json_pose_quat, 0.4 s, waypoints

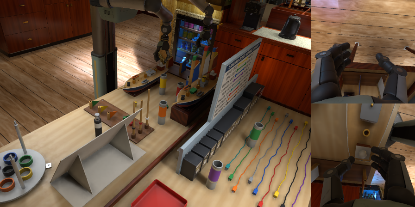R 385 72 975, -3 -7 -100, -99 -13 4, 40, tips 0 -30 145, 23 28 146, 0 28 147, -23 28 146. L 536 539 974, -1 5 -100, 99 -12 -1, 63, tips 0 41 145, 23 -40 146, 0 -40 147, -23 -39 146. Base. Camera 1154 -1395 1726, -39 72 -57, 85 52 7
{"right": {"position": [0.385, 0.072, 0.975], "rotation": [0.035, 0.753, -0.657, 0.013], "gripper": 0.040, "thumb": [0.000, -0.030, 0.145], "index": [0.023, 0.028, 0.146], "middle": [0.000, 0.028, 0.147], "ring": [-0.023, 0.028, 0.146]}, "left": {"position": [0.536, 0.539, 0.974], "rotation": [0.022, -0.750, -0.661, -0.014], "gripper": 0.063, "thumb": [0.000, 0.041, 0.145], "index": [0.023, -0.040, 0.146], "middle": [0.000, -0.040, 0.147], "ring": [-0.023, -0.039, 0.146]}, "base": [0.000, 0.000, 0.000]}

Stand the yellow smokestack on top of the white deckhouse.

{"right": {"position": [0.385, 0.068, 0.983], "rotation": [0.036, 0.753, -0.657, 0.012], "thumb": [0.000, -0.031, 0.145], "index": [0.023, 0.027, 0.147]}, "left": {"rotation": [0.018, -0.752, -0.659, -0.014], "thumb": [0.000, 0.042, 0.145], "ring": [-0.023, -0.040, 0.146]}}
